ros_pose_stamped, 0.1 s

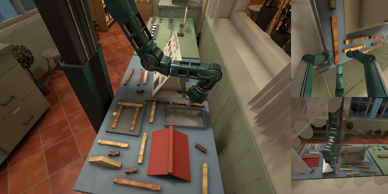R 475 -15 80, 5 51 -86, 53 72 45, 42, tips 0 -29 152, 25 15 152, -25 15 152. Base. Camera 317 -601 666, -14 69 -71, 99 17 -3
pose: {position: {x: 0.4753, y: -0.0154, z: 0.0798}, orientation: {x: -0.271, y: -0.925, z: -0.260, w: 0.050}}
gripper: {position: 0.0419}
thumb: {thumb_x: 0.0000, thumb_y: -0.0294, thumb_z: 0.1525}
index: {index_x: 0.0253, index_y: 0.0146, index_z: 0.1524}
middle: {middle_x: -0.0253, middle_y: 0.0146, middle_z: 0.1522}
base: {forward: 0.0000, left: 0.0000, turn_left: 0.000}

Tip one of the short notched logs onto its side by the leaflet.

pose: {position: {x: 0.4665, y: 0.0272, z: 0.0697}, orientation: {x: -0.376, y: -0.855, z: -0.343, w: 0.096}}
gripper: {position: 0.0420}
index: {index_x: 0.0249, index_y: 0.0140, index_z: 0.1523}
middle: {middle_x: -0.0243, middle_y: 0.0147, middle_z: 0.1521}
base: {forward: -0.0001, left: 0.0000, turn_left: 0.000}
